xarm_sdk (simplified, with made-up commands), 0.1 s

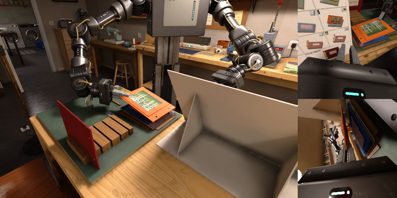R 526 -371 85, 32 94 -13, -13 -9 -99, 4. L 665 -68 135, 20 -86 -48, -98 -14 -15, 15. Base. Camera 1156 -391 413, -86 17 -48, 19 98 0
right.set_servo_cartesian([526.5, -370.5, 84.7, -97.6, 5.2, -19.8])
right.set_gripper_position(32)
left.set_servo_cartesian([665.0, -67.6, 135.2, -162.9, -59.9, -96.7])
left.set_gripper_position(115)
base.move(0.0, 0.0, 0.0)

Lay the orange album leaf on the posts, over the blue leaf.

right.set_servo_cartesian([527.0, -369.6, 80.7, -98.4, 5.7, -20.0])
right.set_gripper_position(0)
